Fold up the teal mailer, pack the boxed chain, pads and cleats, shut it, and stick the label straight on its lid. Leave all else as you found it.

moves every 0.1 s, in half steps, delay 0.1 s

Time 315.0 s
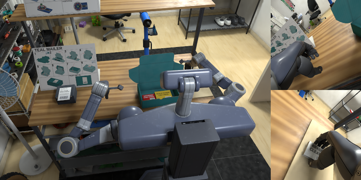C545 R592756554500600501496499600049t515513624i521577625m504578625r487578622l473577609e640722465 L452725470498599517512517402032t515477625i522430626m503430625r487429621l472428609e419717376

Rt500503500i500499500m500499500r500494500l500498500
Rt501512498i500496499m500498499r500499500
Rt501521496i500492498m500497498r500498499
Rt501523495i500490498m500495498r500497499
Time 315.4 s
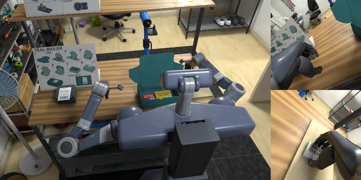C545 R592756554500600500496500600046t516515624i521575625m504576625r487575622l473573609e640722465 L452725469498599517512517402032t515477625i522430626m503430625r487429621l472428609e419717376

Rt500522496i500487498m500493499l500499500
Rm500492499
R501498498
R501486498l500499500
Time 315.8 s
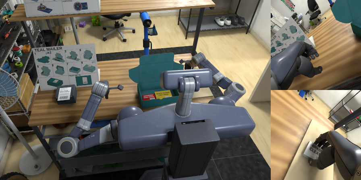C545 R592756554500600500496500600044t516516624i521575625m504575625r487575622l473572609e640722465 L452725470498599517512517402032t515477625i522430626m503430625r487429621l472428609e419717376

R500470497
R498446493
R495426491
R493410489e494446513
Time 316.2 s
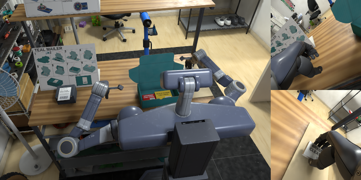C545 R592747553500600501496499600044t516516624i521575625m504575625r487575622l473571609e640719466 L452725470498599517512517402032t515477625i522430626m503430625r487429621l472428609e419717376

R493410487e497438510
R496444489e497458507
R499482494t499522496i499488498m500494498e496484505
Re493498505
